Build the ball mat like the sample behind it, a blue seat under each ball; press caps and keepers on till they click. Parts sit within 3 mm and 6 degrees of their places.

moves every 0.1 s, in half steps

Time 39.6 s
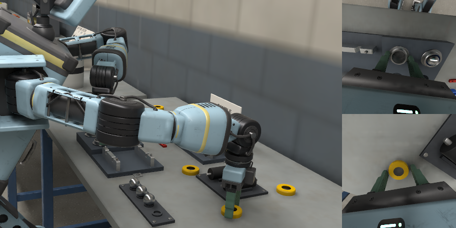C517 R548642513500600500535500594055e477578483 L450635606500600500470500595055e451563682

R500500502500500500460
R500500500500500500490
R500496498500500500490 L500496500e499490494
R500478500500500500490 L500480500
R497456505 L499462506
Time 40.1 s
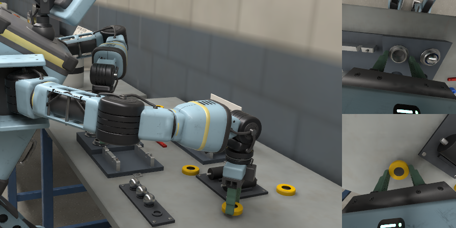C517 R548639513500600500535500594052e477577483 L450632606500600500470500595055e451561682

R482430520 L496450540
R463416539 L492450575500500500494
R440430564 L485466603
R423458582 L484484616e429494607
R418480587e492488490 L485496620
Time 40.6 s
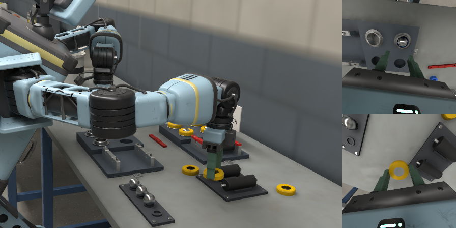C517 R536623526501600500534500594052e474572479 L447623627500600499470501595049e438557704

R415492590e498490498 L483500622
R413498592e508494507 L483500622502500500500
R413500592e516496515 L485500622
R415500592500500500500e518494525 L485502622
R415502592e526492533 L481502623
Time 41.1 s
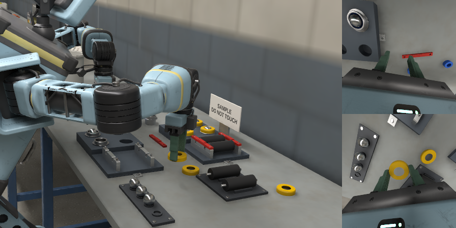C517 R510622553501600500535500594052e476570482 L442623664500600499470501595049e407562730

R415500592e530486543 L475500620
R415500592 L466500618
R415500592 L455500614
R415500590 L445500608
R415500590 L434500602504500501500
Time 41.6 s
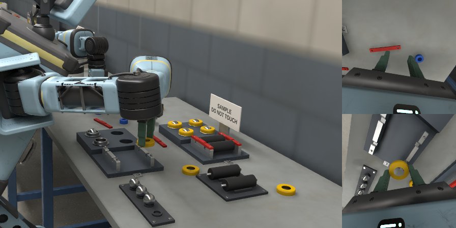C517 R486622578500600500534500594052e486567498 L430623694500600499470501595049e370572738

R415500590e535480599 L425500598
R415500590e531480606 L417500589
R415500592e525484615 L409498581
R415500592e515484626 L401498570
R415500592 L395500561
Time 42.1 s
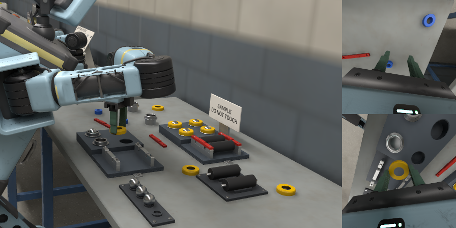C517 R462622603500600500534500594052e494562529 L406623716500600500470500595049e334585728

R415500590 L388504551e380508419
R416504587502500500500 L386510541
R423508582 L395518527e402464406
R434514572 L414528516e425468416
R457518548 L447530509502500502500e460490447
